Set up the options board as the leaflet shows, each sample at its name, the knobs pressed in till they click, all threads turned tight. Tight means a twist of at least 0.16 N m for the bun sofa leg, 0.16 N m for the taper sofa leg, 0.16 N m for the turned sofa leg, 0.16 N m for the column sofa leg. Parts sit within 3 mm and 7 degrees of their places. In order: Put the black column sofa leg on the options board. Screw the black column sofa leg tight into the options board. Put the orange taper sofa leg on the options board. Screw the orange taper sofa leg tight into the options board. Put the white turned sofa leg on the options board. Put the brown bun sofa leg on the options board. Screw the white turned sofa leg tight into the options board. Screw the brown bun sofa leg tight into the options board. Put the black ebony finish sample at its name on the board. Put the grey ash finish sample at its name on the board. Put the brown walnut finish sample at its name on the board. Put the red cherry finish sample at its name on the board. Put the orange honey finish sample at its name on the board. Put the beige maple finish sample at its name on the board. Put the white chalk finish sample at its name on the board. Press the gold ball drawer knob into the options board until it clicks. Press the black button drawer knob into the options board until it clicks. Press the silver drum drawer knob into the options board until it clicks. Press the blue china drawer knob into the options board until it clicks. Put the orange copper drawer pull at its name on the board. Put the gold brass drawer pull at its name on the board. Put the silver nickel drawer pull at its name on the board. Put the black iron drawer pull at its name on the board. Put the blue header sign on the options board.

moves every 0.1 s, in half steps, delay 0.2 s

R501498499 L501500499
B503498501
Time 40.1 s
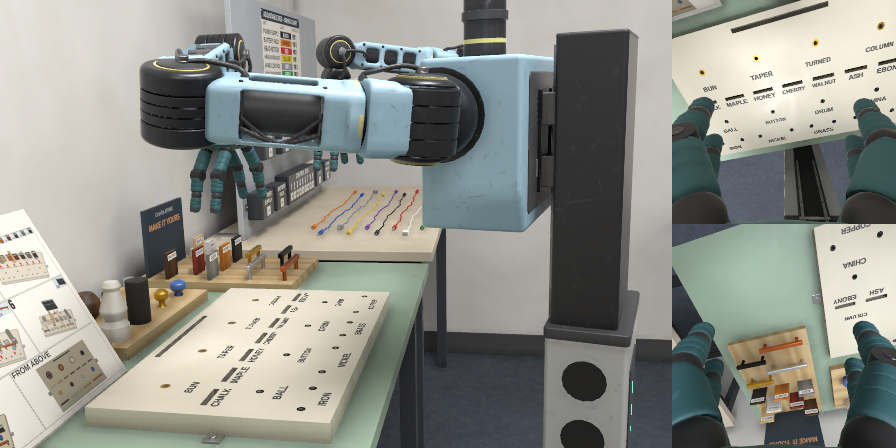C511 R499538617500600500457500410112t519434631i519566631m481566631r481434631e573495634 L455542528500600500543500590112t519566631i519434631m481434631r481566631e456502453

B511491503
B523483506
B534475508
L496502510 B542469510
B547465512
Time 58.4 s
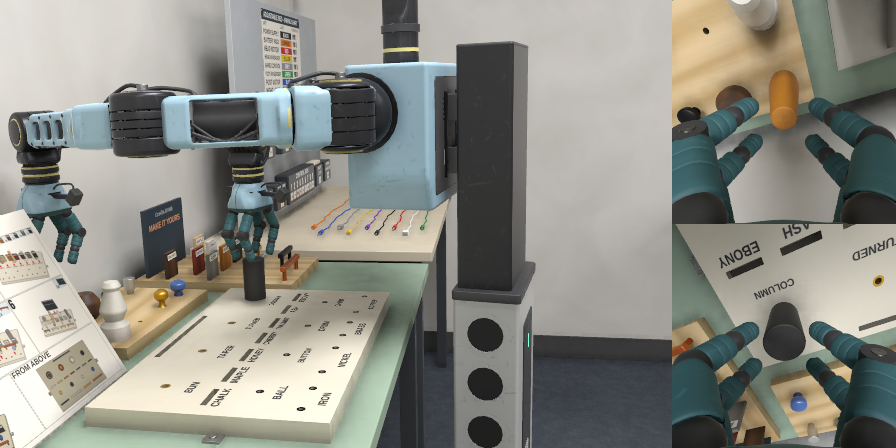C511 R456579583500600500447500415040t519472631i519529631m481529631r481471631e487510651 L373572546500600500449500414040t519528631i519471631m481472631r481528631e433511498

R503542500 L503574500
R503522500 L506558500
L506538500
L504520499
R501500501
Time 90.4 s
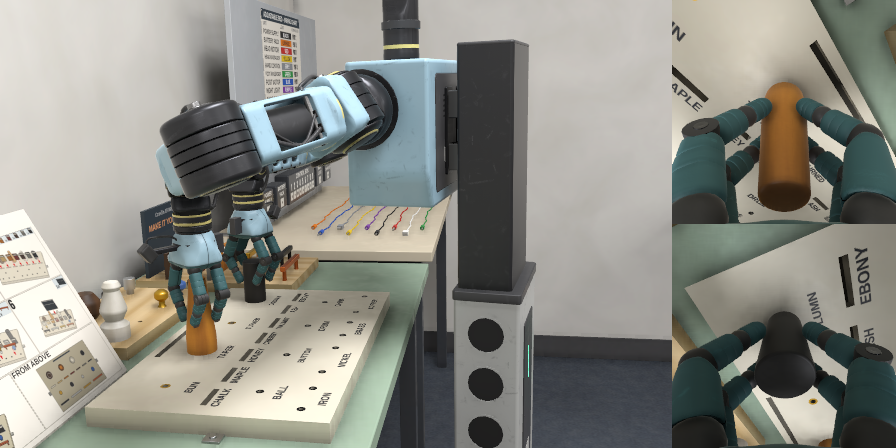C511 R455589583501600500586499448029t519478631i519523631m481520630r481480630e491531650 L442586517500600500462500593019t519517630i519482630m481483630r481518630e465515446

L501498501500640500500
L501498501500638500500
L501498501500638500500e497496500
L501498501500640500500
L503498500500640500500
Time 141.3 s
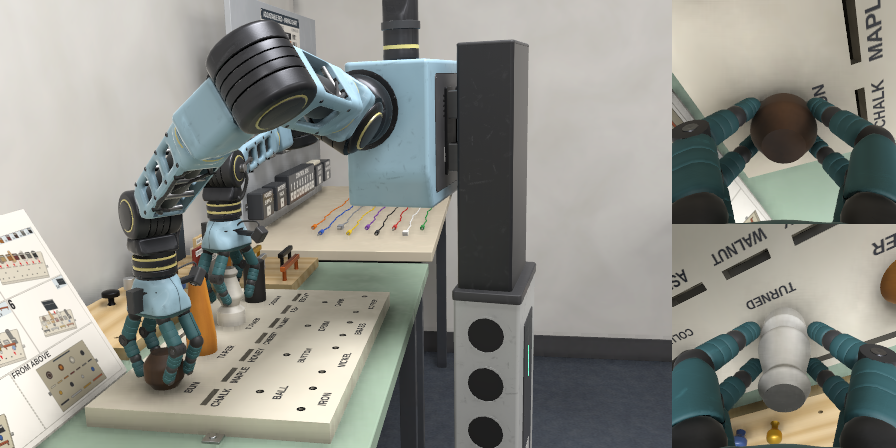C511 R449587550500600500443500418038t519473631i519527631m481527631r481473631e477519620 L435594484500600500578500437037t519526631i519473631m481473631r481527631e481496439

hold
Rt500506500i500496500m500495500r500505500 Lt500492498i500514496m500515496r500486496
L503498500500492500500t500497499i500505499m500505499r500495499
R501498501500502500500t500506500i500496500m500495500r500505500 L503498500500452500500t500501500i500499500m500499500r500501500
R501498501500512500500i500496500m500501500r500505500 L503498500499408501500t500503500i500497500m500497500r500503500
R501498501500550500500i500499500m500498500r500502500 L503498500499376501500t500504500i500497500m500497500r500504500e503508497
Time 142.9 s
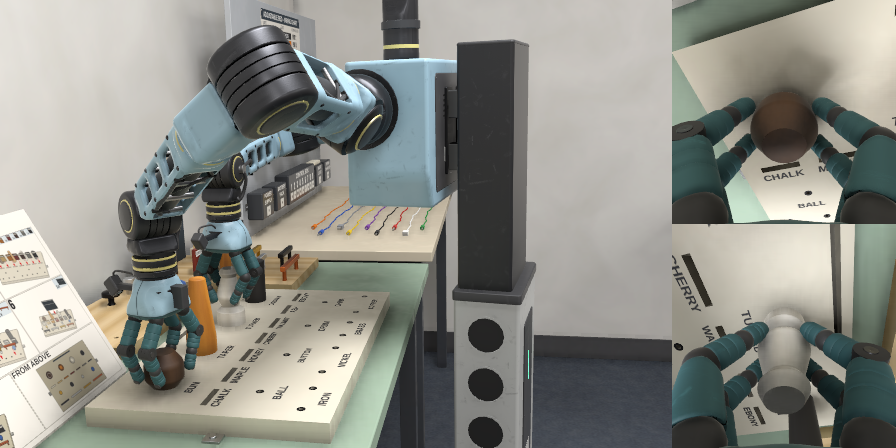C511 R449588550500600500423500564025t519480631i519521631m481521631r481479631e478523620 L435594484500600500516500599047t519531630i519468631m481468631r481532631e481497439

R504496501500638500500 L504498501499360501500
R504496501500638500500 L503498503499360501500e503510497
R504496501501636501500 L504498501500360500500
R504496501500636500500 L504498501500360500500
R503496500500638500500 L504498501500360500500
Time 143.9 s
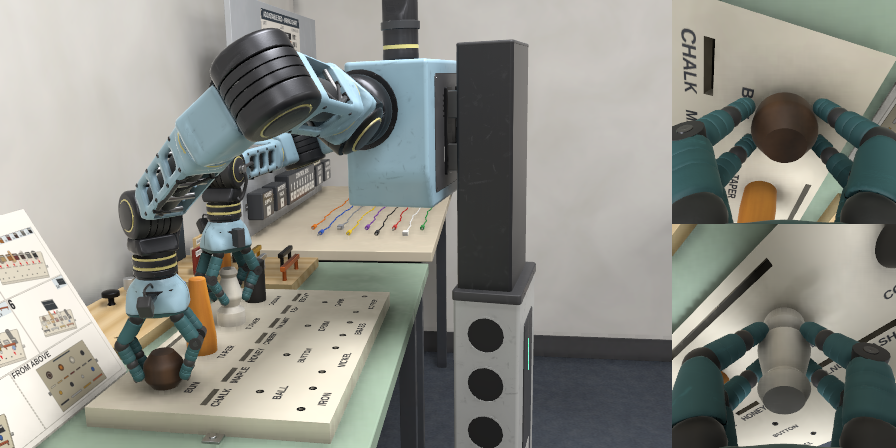C511 R449588550500600500588500547024t519480631i519521631m481521631r481479631e480531620 L435594484500600500403500475047t518532630i519468631m481468631r481532631e482498438

R503496500500638500500 L503500500500360500500
R503496500500638500500 L503500500500360500500
R503496500500638500500 L503500500500360500500e501510499
R503496500500636500500 L501498501500360500500
R503496500500636500500e514532486 L501498501500368500500
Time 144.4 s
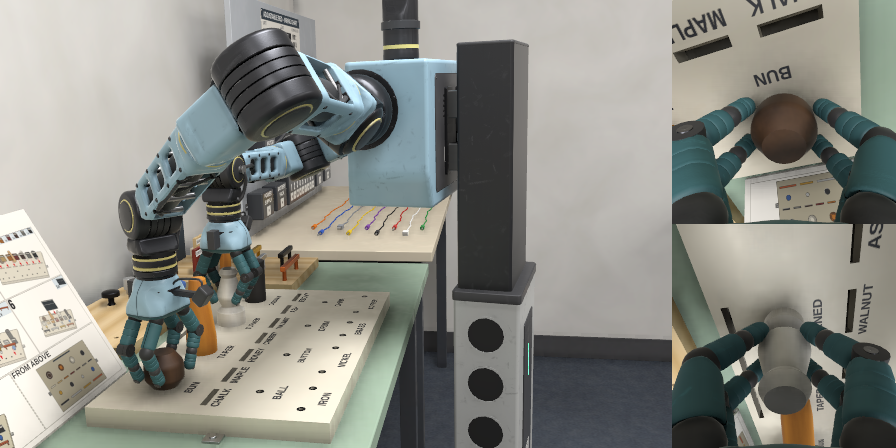C511 R449588550500600500586500449024t519480631i519521631m481521631r481479631e482536619 L436594484500600500473500404047t518532630i519468631m481468631r481532631e482499438

R503496500500636500500 L501498501500408500500
R503496500500630500500 L503498500500452500500
R503496500500592500500
R503496500500550500500
hold
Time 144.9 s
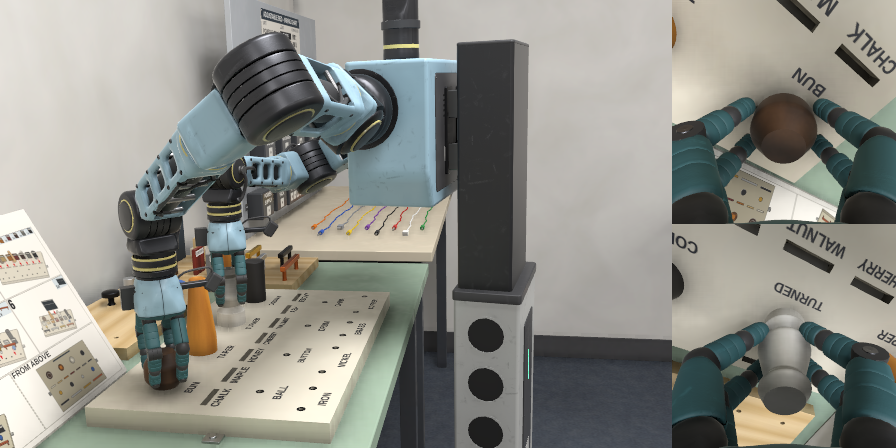C511 R449588550500600500505500400023t519481631i519519630m481521631r481480630e485542617 L435594484500600500544500410047t518532630i519468631m481468631r481532631e483499438

R503492500
hold
Rt500509497i500489496m500487496r500511496 Lt500496501i500505500m500505500r500495500
Rt500503499i500496499m500496499r500504499
Rt500499500i500501500m500501500r500499500 Lt500496500i500505500m500505500
Rt500497500i500503500m500503500r500497500 Lt500498500i500499500m500500499r500500501
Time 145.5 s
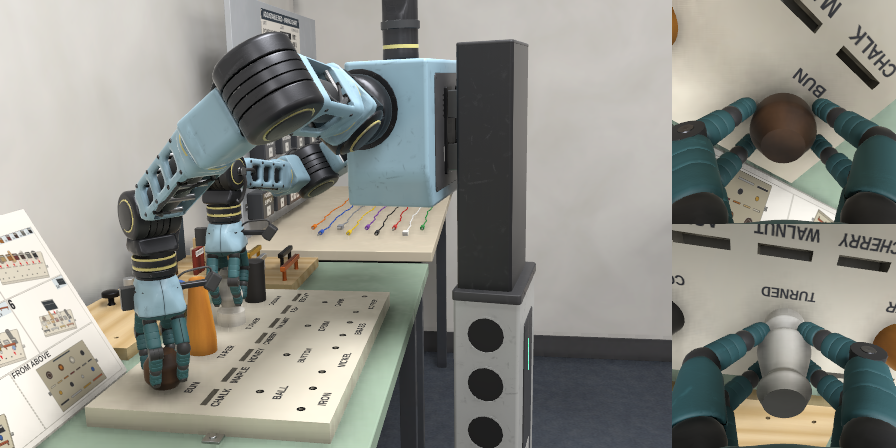C511 R449589550500600500493500400022t519480631i519519631m481520631r481481630e485543617 L435594484500600500544500410043t518529631i519470631m481471631r481529631e483499438

R503492500t500495500i500505500m500505500r500496500 Lt500495499i500508499m500508499r500493499
R501486501t500491500i500509500m500509500r500491500 L504498501500502500500t500490497i500516496m500516496r500485496
R503480503t500491500i500509500m500509500r500491500 L503500503500512500500t500487496i500522493m500522493r500479493
R503468503t500494500i500506500m500504500 L503498503500550500500i500521494m500521494r500480494
R504456501t500499500i500502500r500498500 L503498503500594500500
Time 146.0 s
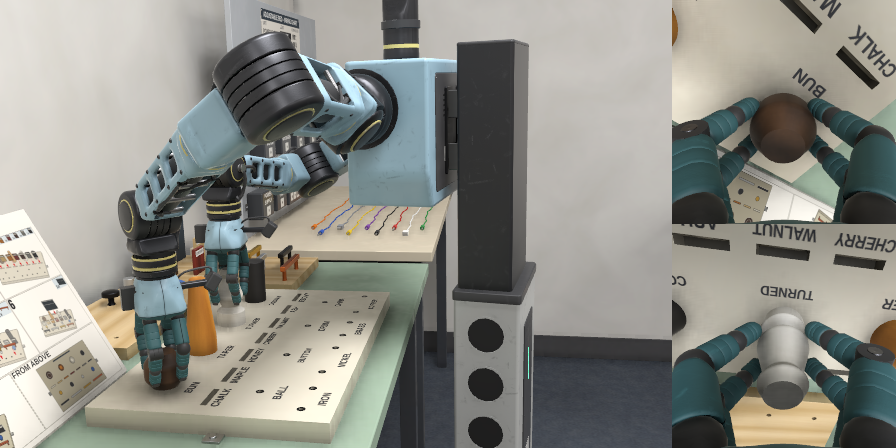C511 R449586550500600500491500400041t519471631i519528631m481529631r481471631e485542617 L435594484500600500542500409038t519526630i519472631m481472631r481527631e483499438

R503442500r500501500 L504498501500624500500
R503434503e483466500 L504498501500636500500
R501438516500494500500e481456515 L504498501500638500500
R501446533500486500500e481448535 L504498501500640500500
R499460562500476500500e489454561 L504498501500640500500
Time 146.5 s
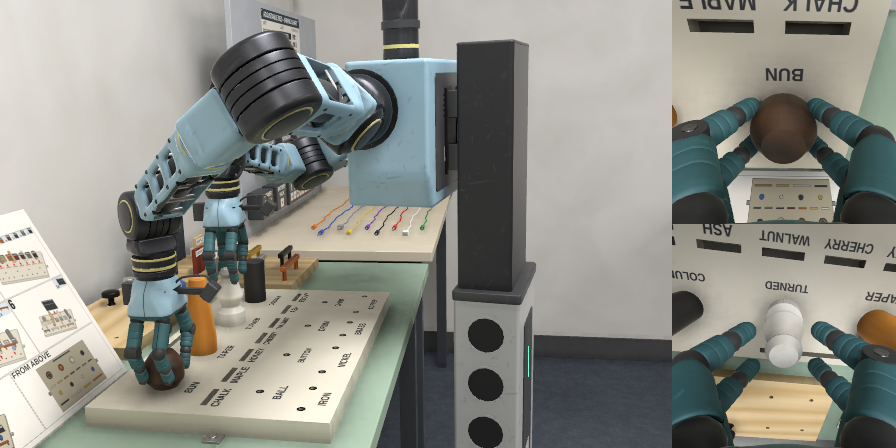C511 R449574551500600500493500400045t519469631i519530631m481530631r481470631e482536618 L435594484500600500452500413037t519526630i519473631m481473631r481527631e482499438

R499470588500466500500e499454585 L504498501500640500500
R497482612500456500500e511458603 L504498501500640500500
R498492624501448499500 L504498501500640500500
R498500630501440499500 L504498501500640500500
R498504633501436499500 L504498501500638500500
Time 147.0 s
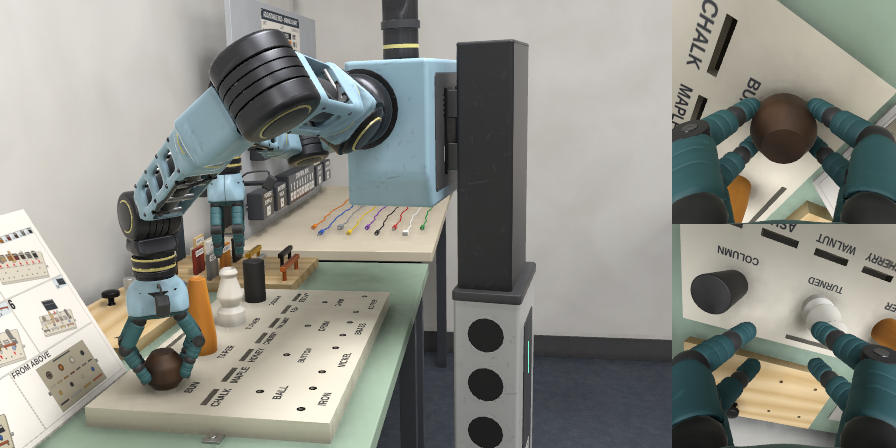C511 R448569569499600500518500402045t519469631i519530631m481530631r481470631e483527636 L435594484500600500401500488037t519526630i519473631m481473631r481527631e482498438

R498508633501432499500 L504498501500638500500
R498512633501430499500 L504498501500638500500e501504499
R497514631500428500500 L504498501500640500500
R498514630500426500500 L504498501500640500500
R498514630501428501500 L504498501500640500500
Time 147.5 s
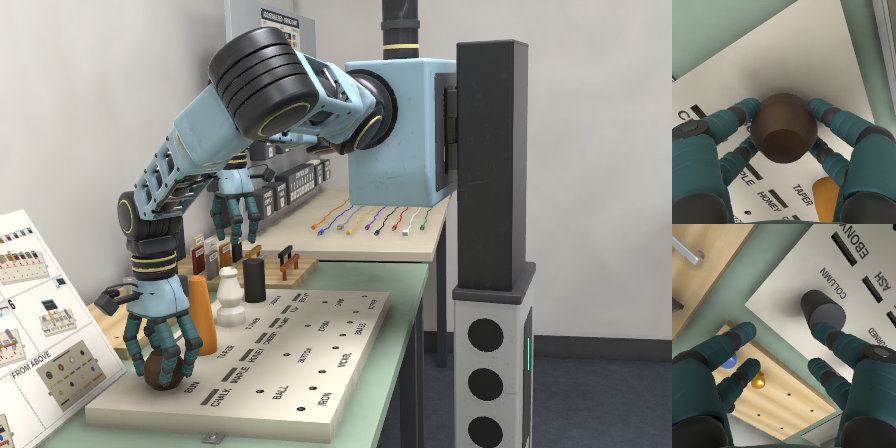C511 R446571597500600499564500423045t519469631i519530631m481530631r481470631e494525657 L435594484500600500439500579037t519526630i519473631m481473631r481527631e482498438

R498514630503428500500 L503498500500640500500
R498514630503432500500 L503498500500640500500
R498514630503434500500 L503498500500638500500
R500514632501438501500 L503498500500638500500
R500514629500442500500 L503498500500638500500
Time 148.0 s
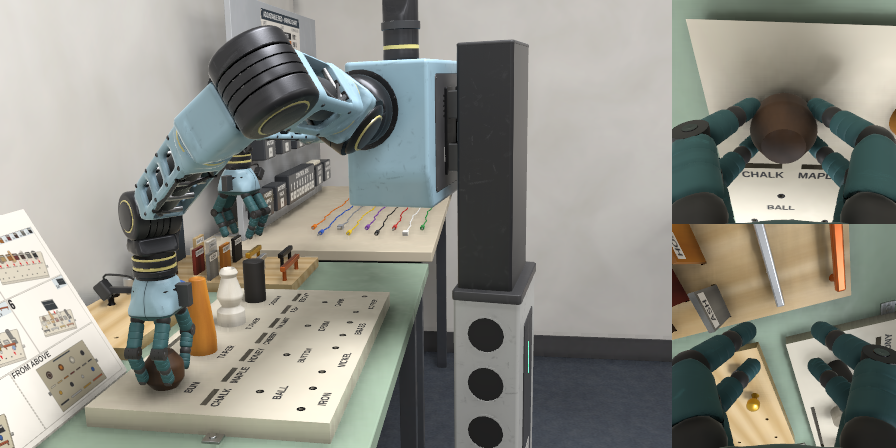C511 R445574625500600500594500465045t519469631i519530631m481530631r481470631e508523670 L435594484500600500538500592037t519526630i519473631m481473631r481527631e481498439

R498514627500450500500 L503498500500640500500
R498512622501460501500 L503498500500640500500e501506499
R499510607501474501500 L503498500500640500500
R500506589 L503498500500640500500
R501504564 L503498500500640500500
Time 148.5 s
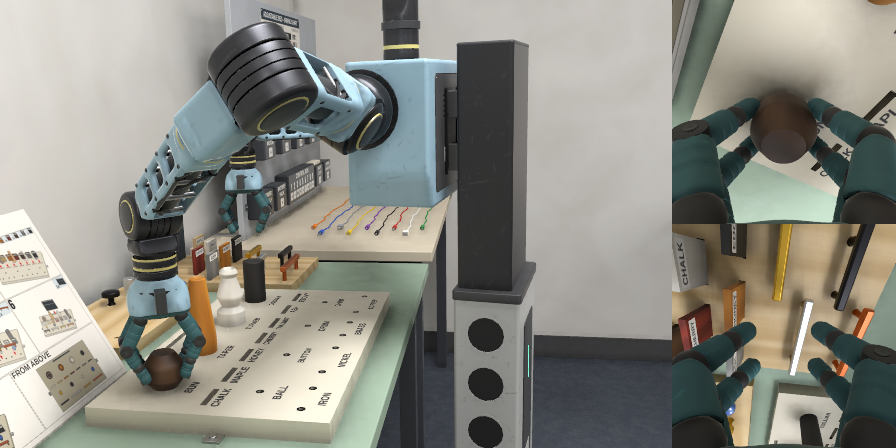C511 R445577652500600499600500499045t519469631i519530631m481530631r481470631e518521675 L435594484500600500599500514037t519526630i519473631m481473631r481527631e481497439

R502502542 L503498500499632499500
R503500523 L503498500499592499500
L503498500500548500500
hold
hold
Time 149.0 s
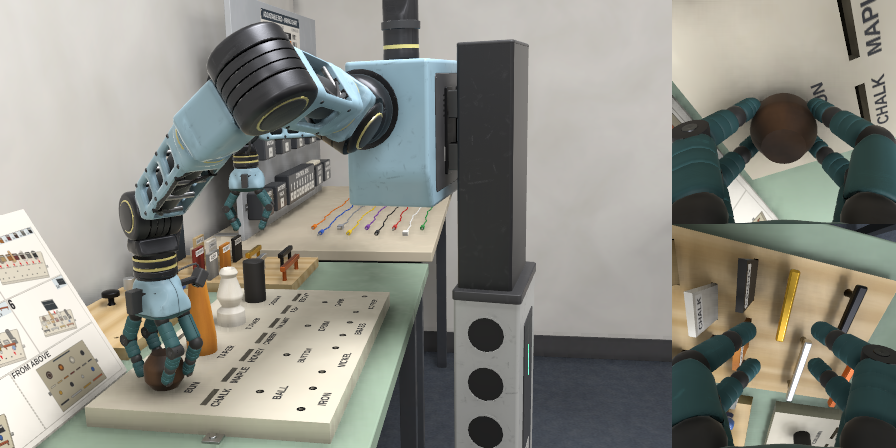C511 R444578661500600500600500501045t519469631i519530631m481530631r481470631e520521676 L435594484500600500578500437037t519526630i519473631m481473631r481527631e481497439

hold
R496496507500502500500t500506500i500494500m500494500r500506500 Lt500492498i501515496m501515496r501485496
R488494517500506500500t500512500i500488500m500488500r500512500 L503498500500492500500t500497500i500505499m500505499r500495499
R476492532500514500500t500512500i500488500r500512500 L503498500500456500500t500501500i500499500m500499500r500501500
R467496543500524500500t500502500i500497500m500498500r500503500 L503498500500416500500t500503500i500497500m500497500r500503500
R460506550501528501500t500506498i500491497m500491497r500509497 L503498500500388500500t500503500i500497500m500497500r500503500
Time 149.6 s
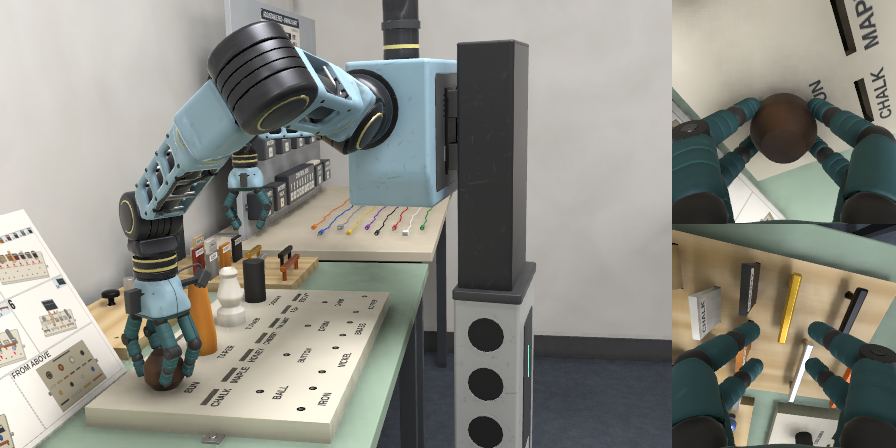C511 R443577663500600500600500499029t519478631i519523631m481523631r481477631e518520676 L435594484500600500579500439039t519527631i519472631m481472631r481527631e481497439

R458516549501530501500t500502500i500498500m500498500r500502500 L501500501500378500500
R468522536501522501500t500507499i500491498m500491498r500509498 L503500500500376500500
R480524520t500509497i500486495m500487495r500513495 L503500500500382500500r500501500
Rt500501500i500499500m500500501r500501500 L503498500500416500500t500501500r500501500
R500508503501502501500t500503499i500495499m500496499r500505499 L503498500500456500500
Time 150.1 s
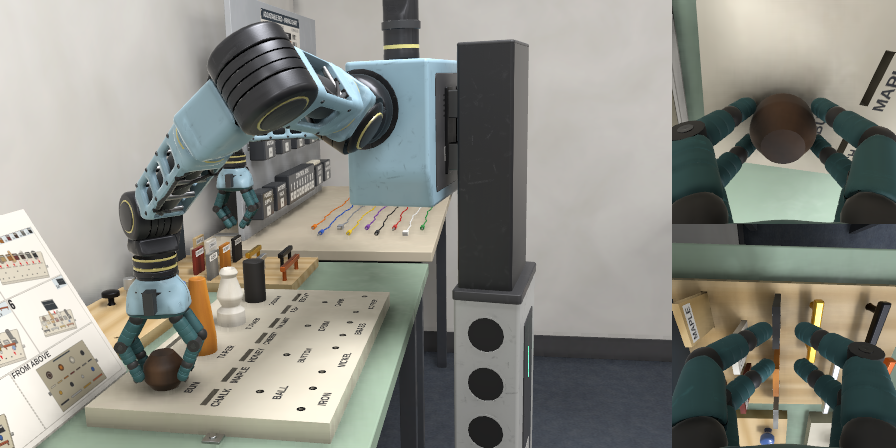C511 R434580672501600500598499480008t519487629i519512629m481512629r481488629e511521672 L436595484500600500597500525045t519530631i519469631m481469631r481530631e481497439

Rt500495502i500507503m500507503r500493503 Li500499500r500501500
Rr500494503
Ri500506502m500505502
Lt500501500
hold
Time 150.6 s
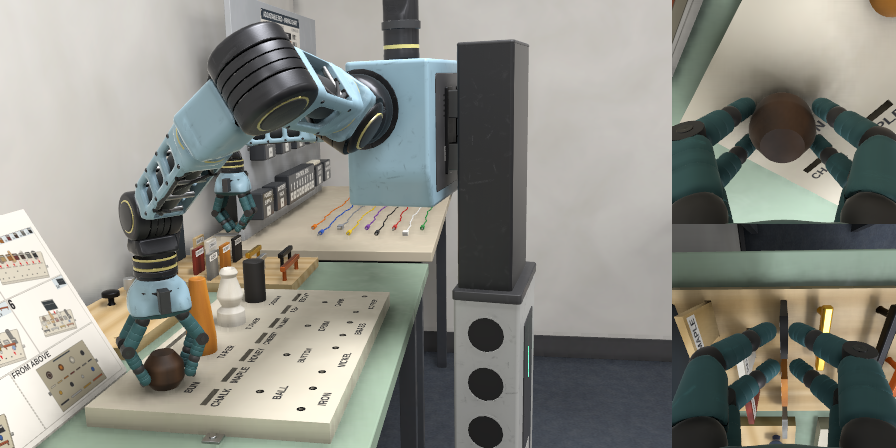C511 R434582673500600500598500479014t519484631i519514630m481515630r481485631e511522672 L436594484500600500590500543046t519531631i519468631m481469631r481531631e481497439

R501504499 L503498500500478500500m500499500r500501500
R501516499 L503498500500438500500
R501528499 L501498499499400501500e503508497
R501538499 L500500500499382501500
R501536501 L501500501499376501500
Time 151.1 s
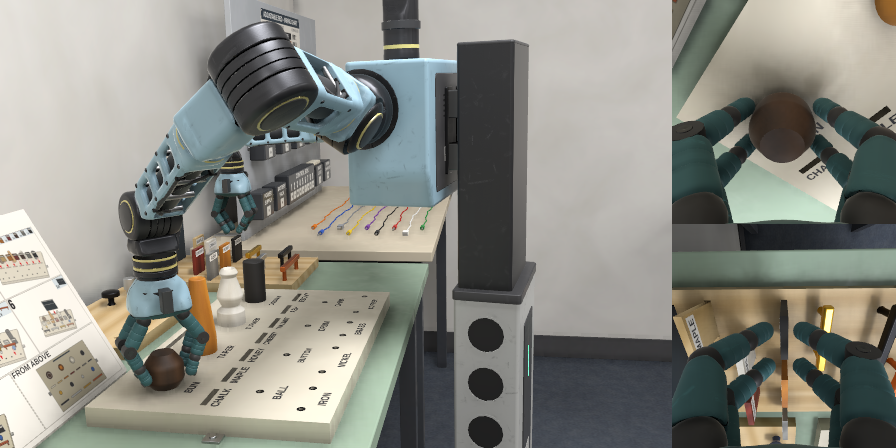C511 R434583673500600500598500479015t519484631i519516631m481516631r481484631e510523671 L436594484501600500579500561047t519531631i519468631m481468631r481532631e481497439

R501530501 L503500500500374500500
R503518500 L503498500500374500500
R503508500 L503498500500374500500
R503502500 L501498501499374501500
L501498501499374501500
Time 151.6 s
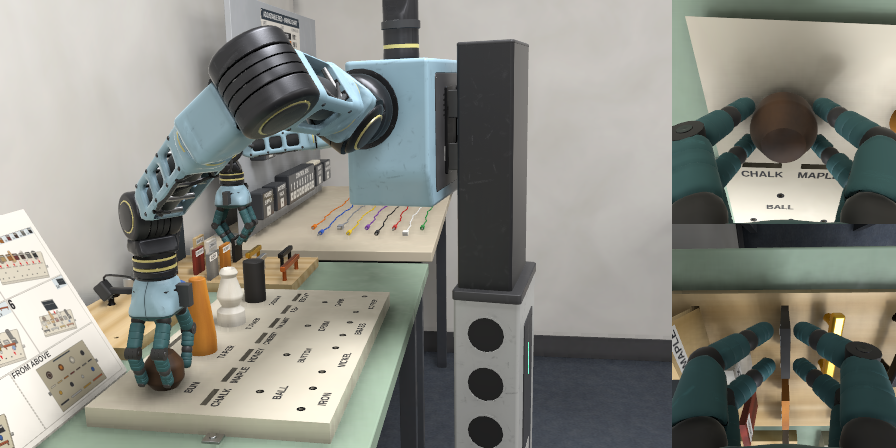C511 R434590672500600500598500479015t519484631i519516631m481516631r481484631e510525670 L436594484501600500489500599047t519531631i519468631m481468631r481532631e482498439

L501500501499398501500
L503500500501438501500
hold
hold
hold
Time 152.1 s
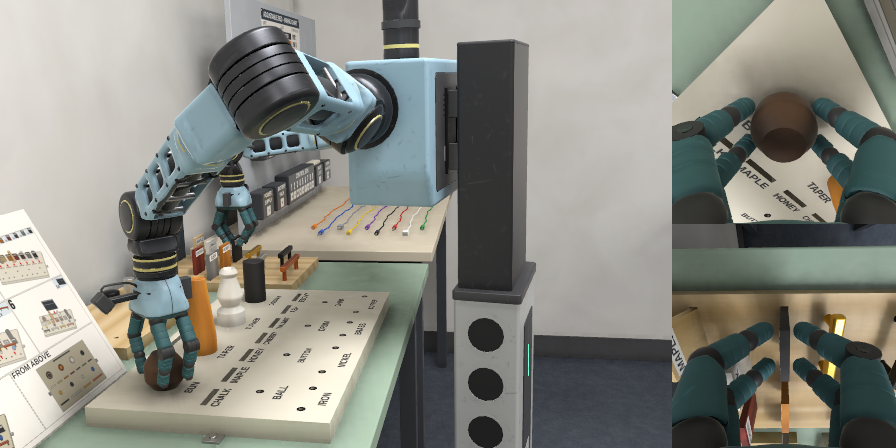C511 R434590673500600500598500479015t519484631i519516631m481516631r481484631e510525670 L436595484500600500432500573047t519531631i519468631m481468631r481532631e482498439

hold
hold
hold
L501498499
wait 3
Lt500496500i500505500m500505500r500495500
hold
Lt500496500i500505500
Lt500501500i500501500m500505500r500501500
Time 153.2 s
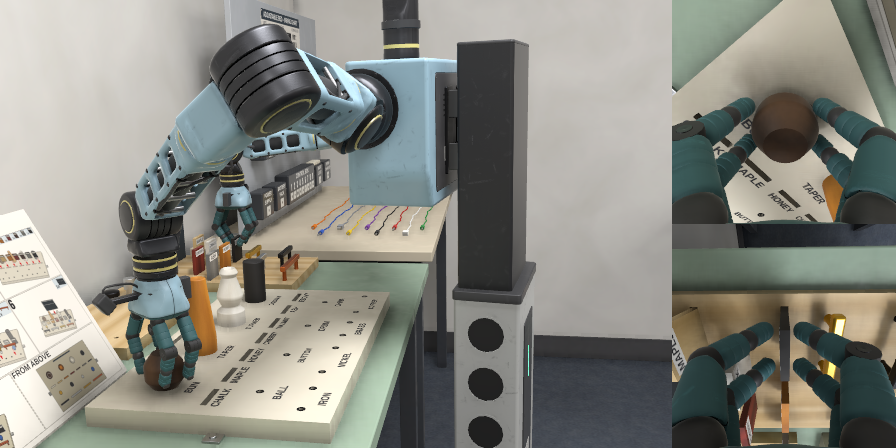C511 R434590673500600500598500479015t519484631i519516631m481516631r481484631e510525670 L436594484500600500431500573044t519530631i519470631m481470631r481530631e482498439

L503500500500502500500t500498500i500505499m500504499r500496499
L503500500500512500500t500492498i500512497m500512497r500488497
L503500500500546500500t500487497i500519495m500518495r500480495
L501500499500586500500t499487497i500519495m500518495r500479495
L501498499500614500500m500518495e501508499
L503498500500624500500r500481495
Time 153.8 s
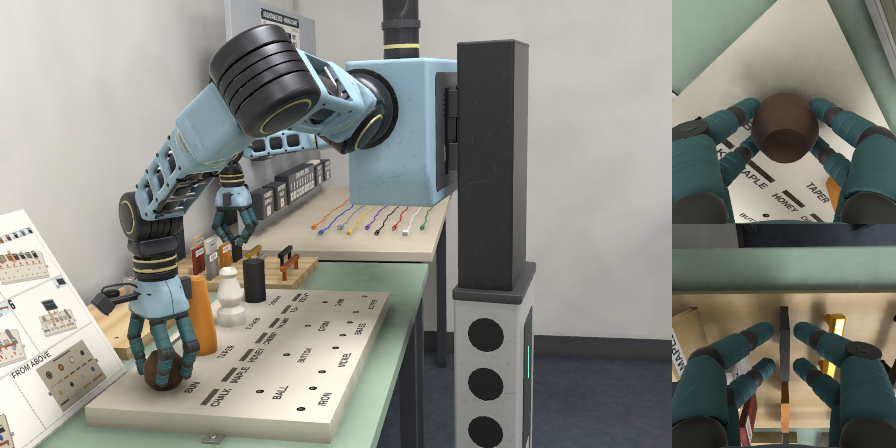C511 R434590673500600500598500479015t519484631i519516631m481516631r481484631e510525670 L436595484500600500450500587038t519528630i519473631m481474631r481527630e482497439

L503498500500626500500
L503500500500628500500i500519494
L503500500500628500500
L503498500500628500500
L503498500500628500500
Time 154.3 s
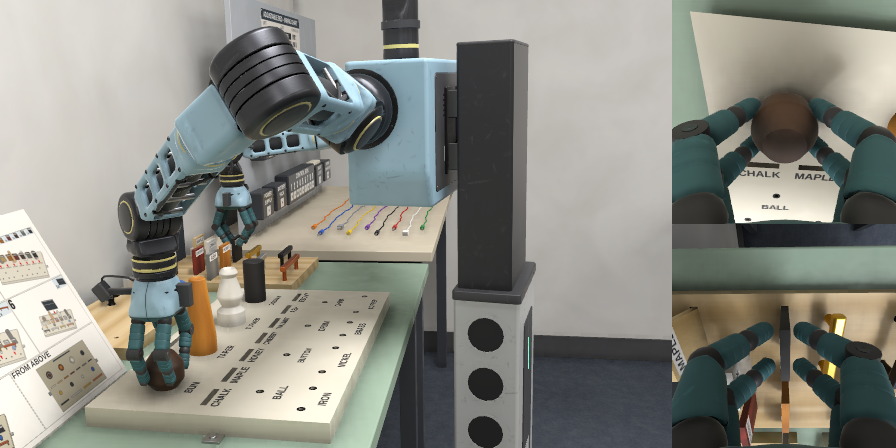C511 R434590673500600500598500479015t519484631i519516631m481516631r481484631e510525670 L435595483500600500532500595038t519527630i519473631m481474631r481527631e482498439

L503500500500628500500
L503500500500628500500
L503500500500620500500
L503498500500586500500
hold
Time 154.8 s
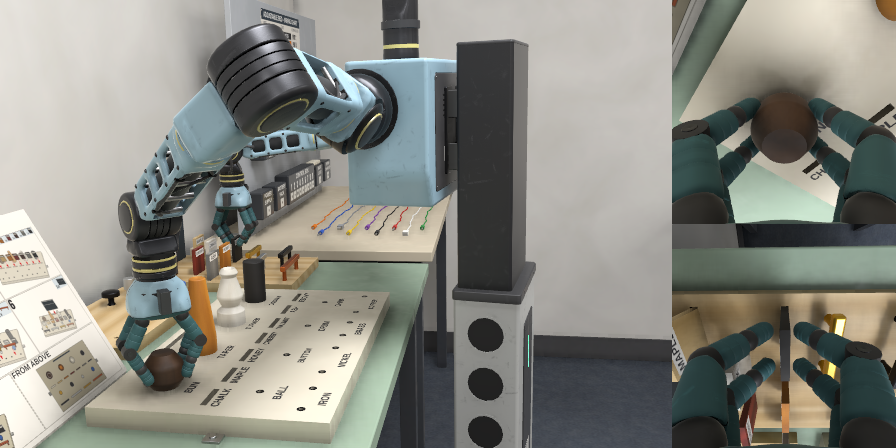C511 R434590673500600500598500479015t519484631i519516631m481516631r481484631e510525670 L435595484500600499598500521038t519527630i519473631m481474631r481527631e481497439

hold
hold
hold
L503500500500538500500
L503500500500566500500
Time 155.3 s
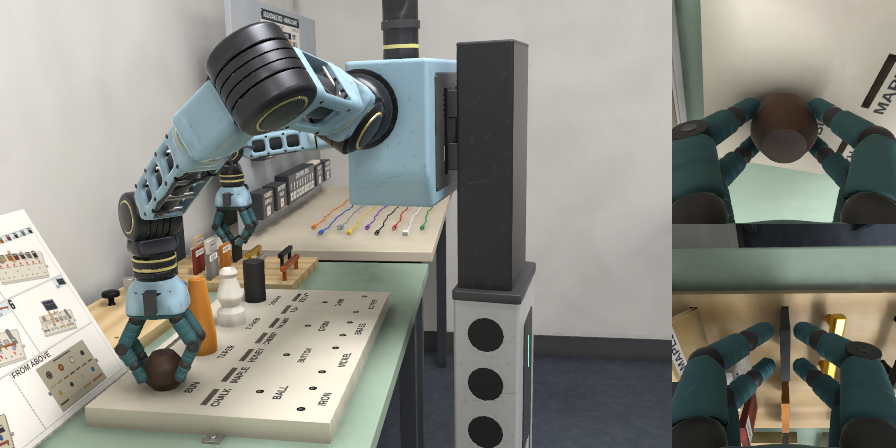C511 R434590673500600500598500479015t519484631i519516631m481516631r481484631e510525670 L435595484500600499600500502038t519527630i519473631m481474631r481527631e481497439

L503498500500564500500
hold
Li500523493m500515495r500485495
hold
hold
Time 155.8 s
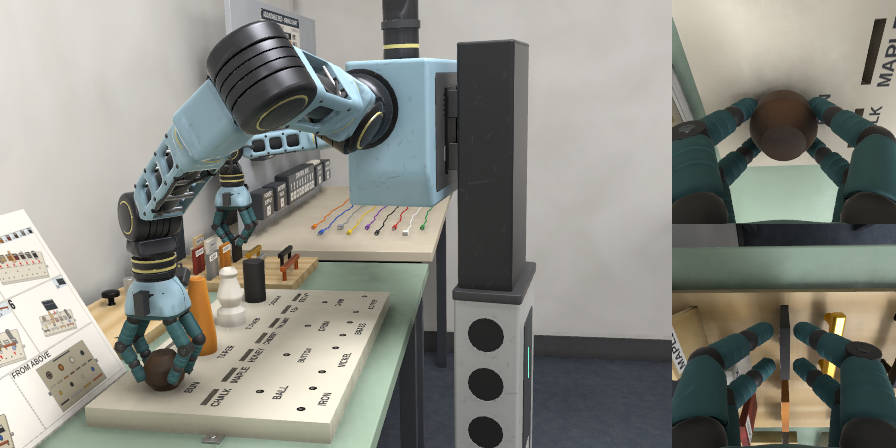C511 R434590672500600500598500479015t519484631i519516631m481516631r481484631e510525670 L435595483500600499596500472040t520527630i519471631m481475631r481525631e481497439

Rt500504500i500496500m500496500r500506499 Lt499492498i500517496m500512497r500488497
Rr500506499 Lt500497499i500506499m500504499r500496499
Rt500504500i500496500m500496500r500505500 Lt500501500i500499500m500499500r500501500
Rt500504500i500496500m500496500r500504500 Lt500503500i500497500m500497500r500503500
Rt500504500i500496500m500496500r500504500 L504494501t499505500i500495500m500496500r500504500
Rt500504500i500495500m500501500r500499500 L504488501t499511500i500490500m500488500r500512500
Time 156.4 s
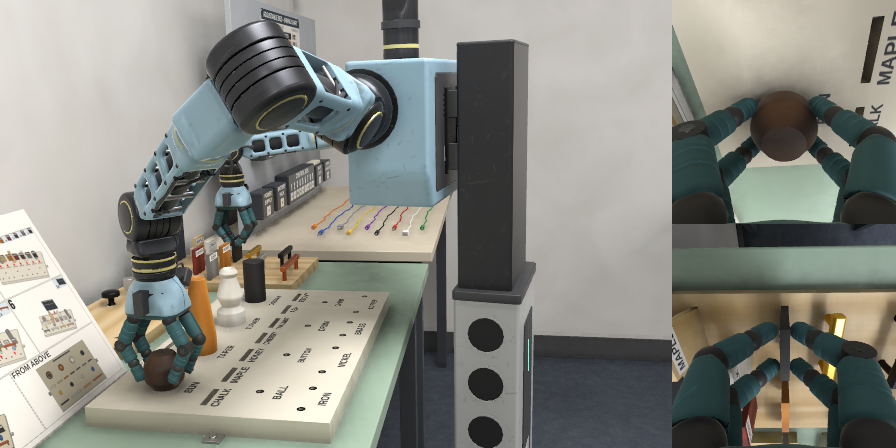C511 R434590672500600500598500479008t519488631i519512631m481512631r481489631e510525670 L435595483500600499596500471042t520528630i519470631m481473631r481527631e481497439

Rt500504498i500492497m500492497r500508497 L503478503t499508501i500492500m500487500
Rt500513493i500478488m500478488r500522488 L501468501i500496500m500491500r500507500
Rt500521487i500467477m500466478r500534477 L501460501m500497500e517490497
Rt500523486i500466475m500465476r500535475 L503452500t499500500m500501500
Rt500522487 L501446504500502500500
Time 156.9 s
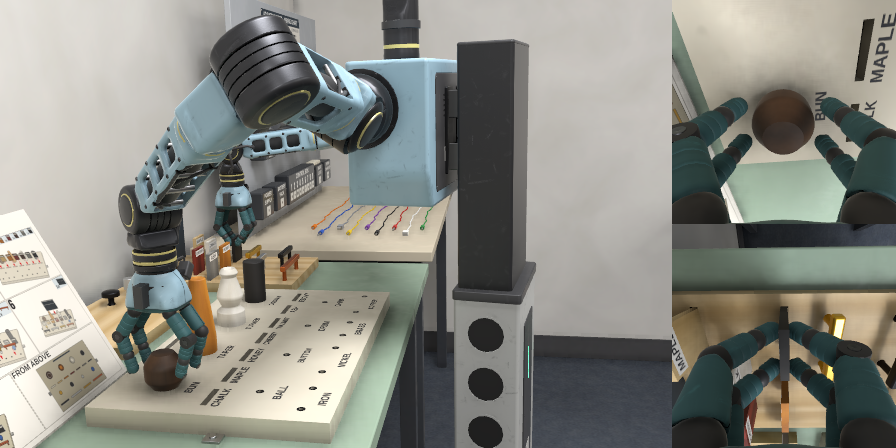C511 R434590673500600500598500479002t519491630i519509631m481510630r481491630e510525670 L436591484500600499595500470060t519538631i519462631m481461631r481538631e483494439

L503438509
L503424520501504499500
Rt500521487 L502410531501506499500
R503492500 L504402541500508500500
R503484500 L504402544500508500500
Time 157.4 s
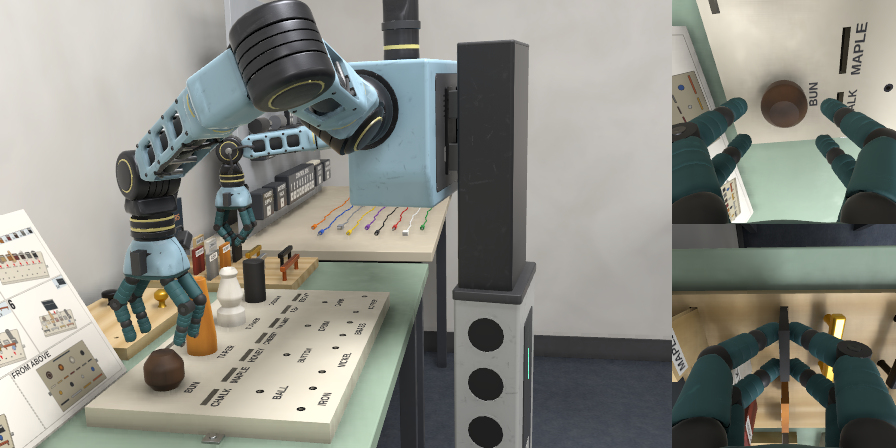C511 R434590673500600500598500479001t519492630i519509630m481509630r481492630e510525670 L436575486500600500595500468060t518538631i519462631m481462631r481538631e488490439

R503470500 L505412540500506500500
R503460497 L504426533
R507450490 L504448524
R514444478 L504466516501502499500
R529444455 L503482509
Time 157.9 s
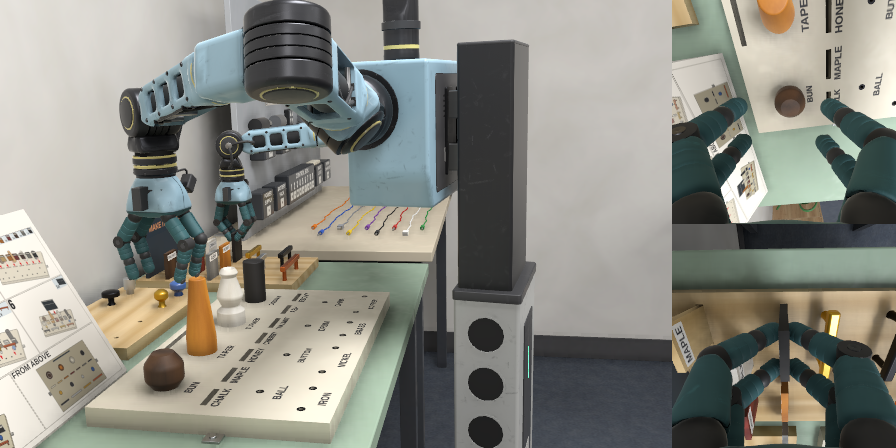C511 R434585672500600500598500479001t519491629i519509630m481509630r481492630e511523672 L436558494500600499593500465060t518538631i519462631m481462631r481538631e487491438

R545450431
R556460409
R564470396
R566480391e521492510
R566488388
